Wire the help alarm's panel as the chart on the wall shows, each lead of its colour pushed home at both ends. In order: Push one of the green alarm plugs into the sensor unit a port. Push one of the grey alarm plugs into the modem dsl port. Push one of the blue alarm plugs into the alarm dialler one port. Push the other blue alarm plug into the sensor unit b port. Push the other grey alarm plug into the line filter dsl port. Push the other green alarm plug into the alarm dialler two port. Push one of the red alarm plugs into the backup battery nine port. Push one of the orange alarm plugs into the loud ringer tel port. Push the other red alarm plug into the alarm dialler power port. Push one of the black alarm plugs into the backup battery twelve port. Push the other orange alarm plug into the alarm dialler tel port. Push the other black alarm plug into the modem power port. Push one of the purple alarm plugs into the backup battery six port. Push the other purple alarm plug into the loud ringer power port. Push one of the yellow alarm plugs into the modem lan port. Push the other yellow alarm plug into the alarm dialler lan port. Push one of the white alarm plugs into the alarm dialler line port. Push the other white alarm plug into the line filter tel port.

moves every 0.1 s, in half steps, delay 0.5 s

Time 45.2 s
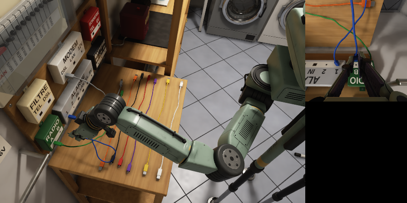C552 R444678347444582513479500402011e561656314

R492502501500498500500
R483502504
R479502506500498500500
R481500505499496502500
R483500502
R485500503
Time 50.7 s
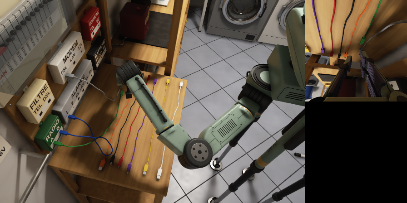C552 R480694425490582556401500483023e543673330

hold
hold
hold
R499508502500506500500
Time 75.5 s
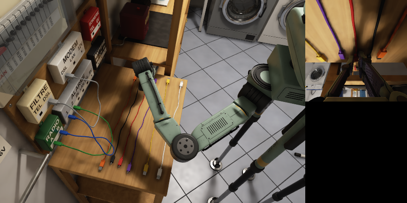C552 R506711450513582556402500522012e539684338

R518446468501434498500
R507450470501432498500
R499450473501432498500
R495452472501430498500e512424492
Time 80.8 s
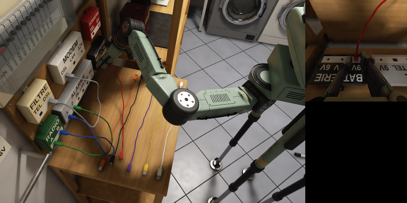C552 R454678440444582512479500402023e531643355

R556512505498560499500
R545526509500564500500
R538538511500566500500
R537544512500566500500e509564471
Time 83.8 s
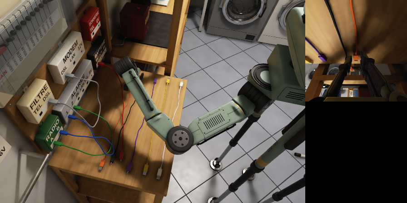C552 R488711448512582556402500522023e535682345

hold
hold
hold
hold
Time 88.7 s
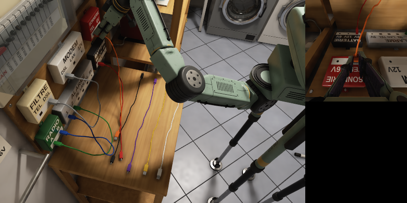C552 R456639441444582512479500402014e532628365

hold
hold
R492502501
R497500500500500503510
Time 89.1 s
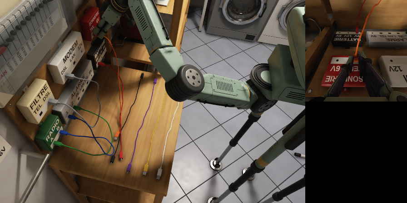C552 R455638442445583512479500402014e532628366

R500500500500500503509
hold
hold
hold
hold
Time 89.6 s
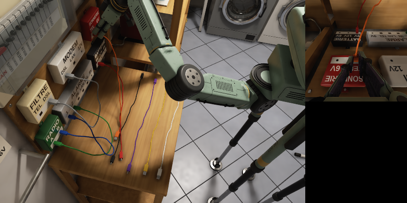C552 R455638442445583512479500402014e532628367

hold
hold
R501498498
R507492498
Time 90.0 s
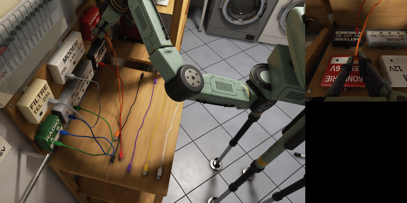C552 R455638442445582512479500402014e532628366

R517482496
R538472492
R554470482500496500500e521478471
R559488450500476500500e528478453
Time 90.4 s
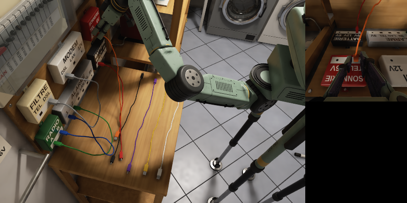C552 R455638442444582512479500402023e532628366

R555512415500456500500e531484440
R540540395501442498500e528496440
R527560390500436497500e525502448
R520570392498436499500e520508454
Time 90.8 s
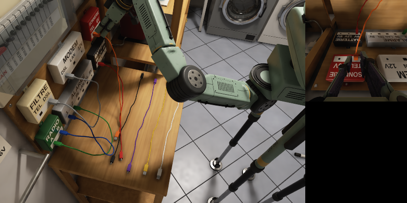C552 R460634440444582512479500402023e533627364

R519574389498434499500e517512457
R521576390500434497500e515518460
R521576393500436497500e514520465
R521578393498436499500e514522465
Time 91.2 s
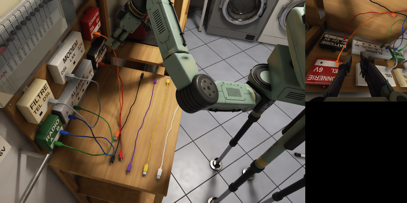C552 R470638423442582494512501401023e540624352

R523580394498436499500e515520466
R523578397501438498500e523502469
R522580399501438498500e521504471
R518582400498440499500e516510474
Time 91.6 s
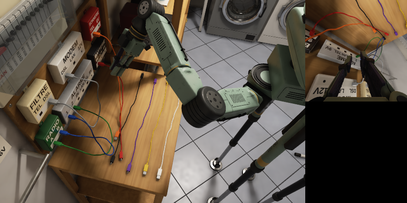C552 R474653400452582469555500417023e544627343

R515588403498442499500e511510481
R509588411500446500500e506518484
R503586422500450500500e496536486
R499584439500460500500e494524495
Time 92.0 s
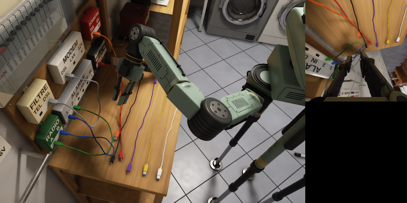C552 R479670378471582451586500450023e548630335

R496570461500474500500e493512502
R498548477500484500500e493512502
R498532490
R498514496500498500500
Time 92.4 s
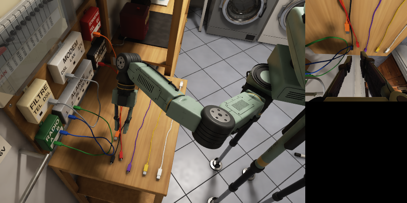C552 R482689358494582443599500490023e550632330

hold
hold
hold
hold
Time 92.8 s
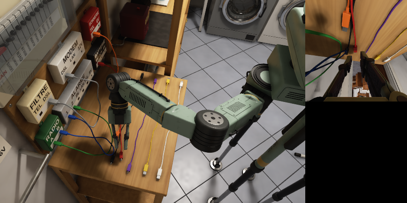C552 R481702350505582443600499508023e548637330

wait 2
R500512497
R499526494
R499536494
R499536494500500503500
R500528497
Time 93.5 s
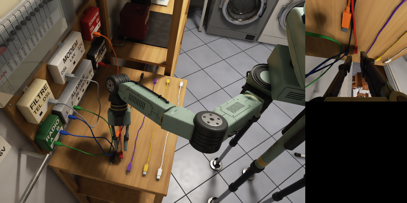C552 R481703350505582443600499508023e548638330

R501518498
hold
R500502500500500500477
hold
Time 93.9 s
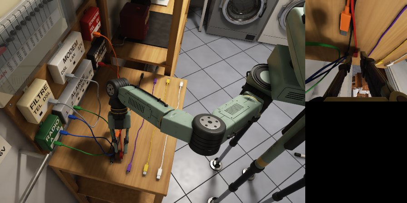C552 R481708349505582443600500508023e548641329

hold
hold
hold
hold
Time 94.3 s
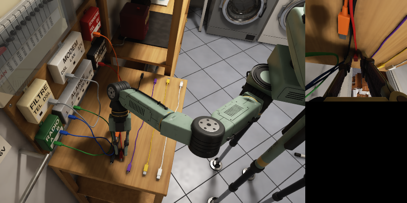C552 R481711348504582443600501508023e548643328

hold
hold
R500500500
R499492502
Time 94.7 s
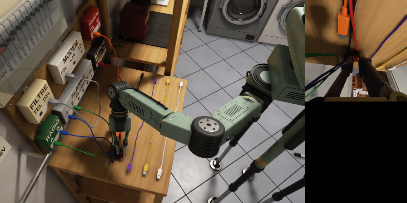C552 R481712348505582443600500508012e547643329

R501478506500502500500e502482504
R501456514500506500500e505468507
R501436524500514500500e509460508
R505424541500530500500e517454504
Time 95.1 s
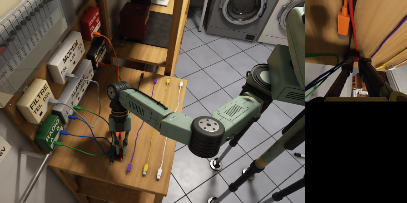C552 R481712348505582443600500508012e547643329

R508422556500548500500e523450501
R505432569498558499500e521458499
R497446576500562497500e516468503
R482460578501564498500e508478506
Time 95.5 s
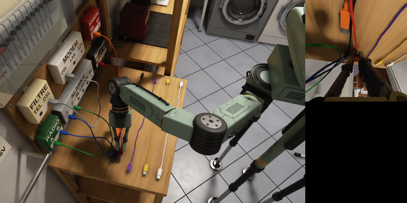C552 R481705351502582443600501505012e548640329

R468464585500566500500e495504503
R459468588500566500500e482526503
R454474590500566500500
R457480586502566501500
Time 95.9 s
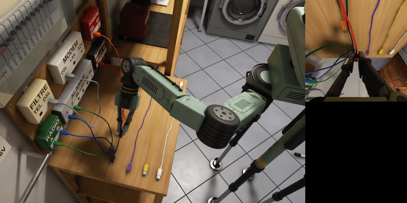C552 R482690363482582445595500470012e552630330

R460482586502566501500
R464486584502566501500e489512504
R468490585500566500500e489514504
R474492582502564501500e487522503
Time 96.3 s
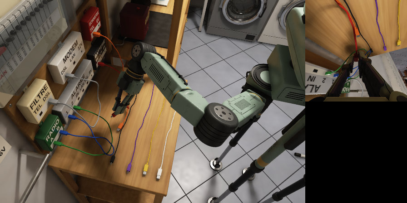C552 R475682381460582459571499429012e551630331

R476496579502560501500e486530501
R477500569502554501500e484526507
R477502556500542500500
R478502536500526500500
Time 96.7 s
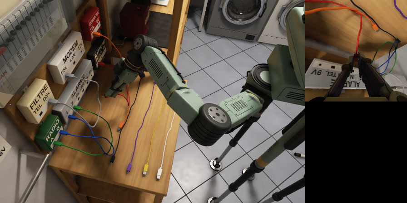C552 R467679399445582483529499404012e548633333

R479502522503514500500
R486502507
hold
hold
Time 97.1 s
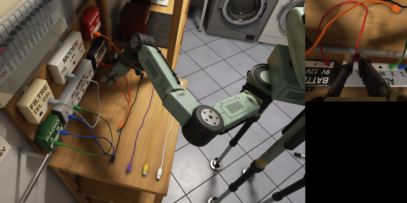C552 R462678415443582506488499401012e544638334

hold
hold
R492500501
R483500502
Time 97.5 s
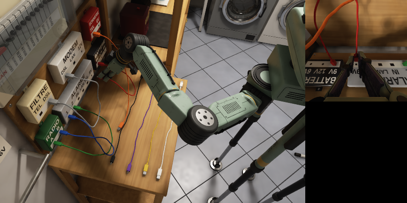C552 R458678419444582513479500402012e542641336

R479502503
R481502505
R483500504499500502500
R485498503
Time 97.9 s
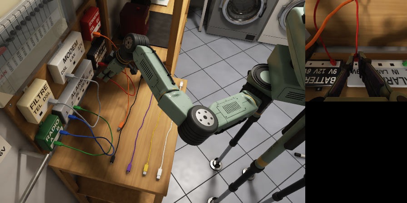C552 R458678419444582512479500402012e542641336

R486498501
R489500501
R490502502
R490504502
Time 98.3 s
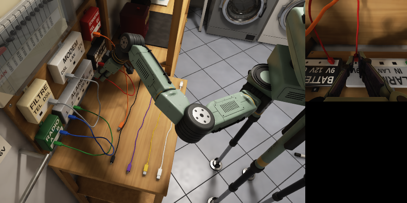C552 R454679420444582512479500402012e540642339

R487506503
R486506501e498496506
R485506503
R482506503
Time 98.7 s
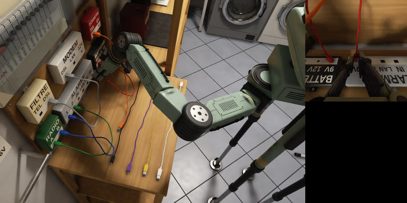C552 R452678420444582512479500402012e539642340

R482506503
R485506503
hold
hold
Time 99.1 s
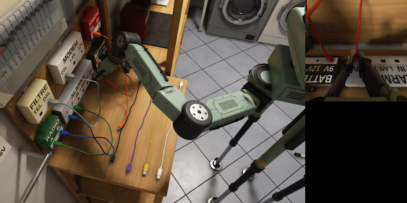C552 R451678420444582512479500402012e538642341

R492502501
R498500499502500504511
R500498500
hold
